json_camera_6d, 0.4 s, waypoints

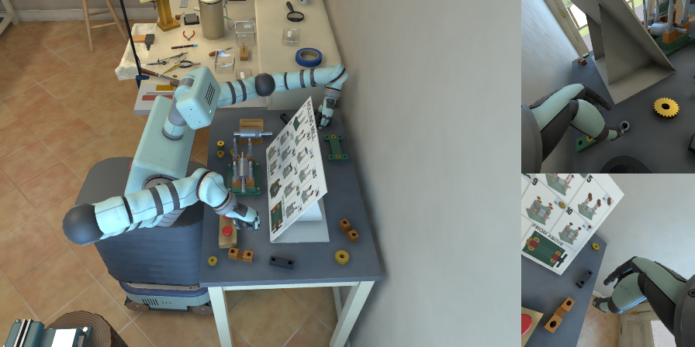R -39 153 1104, 0 66 76, 97 17 -15, 17, tips 13 19 104, 13 60 106, 5 37 62. L 224 -193 1552, -35 61 71, -9 -77 63, 22, tips 13 -15 104, 13 -64 105, 6 -36 62. Base. Camera 1113, 0 -66 -75
{"right": {"position": [-0.039, 0.153, 1.104], "rotation": [0.227, -0.735, 0.639, 0.974, 0.173, -0.147], "gripper": 0.017, "thumb": [0.013, 0.019, 0.104], "index": [0.013, 0.060, 0.106], "middle": [0.005, 0.037, 0.062]}, "left": {"position": [0.224, -0.193, 1.552], "rotation": [-0.932, -0.156, -0.327, -0.090, -0.774, 0.626], "gripper": 0.022, "thumb": [0.013, -0.015, 0.104], "index": [0.013, -0.064, 0.105], "middle": [0.006, -0.036, 0.062]}, "base": [0.000, 0.000, 0.000]}

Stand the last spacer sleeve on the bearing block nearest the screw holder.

{"right": {"position": [-0.039, 0.154, 1.104], "rotation": [0.226, -0.738, 0.636, 0.974, 0.173, -0.145], "gripper": 0.017, "thumb": [0.013, 0.019, 0.104], "index": [0.013, 0.059, 0.106], "middle": [0.005, 0.037, 0.062]}, "left": {"position": [0.221, -0.171, 1.575], "rotation": [-0.939, -0.198, -0.282, -0.038, -0.754, 0.656], "gripper": 0.022, "thumb": [0.013, -0.015, 0.104], "index": [0.013, -0.064, 0.105], "middle": [0.006, -0.037, 0.062]}, "base": [0.000, 0.000, 0.000]}
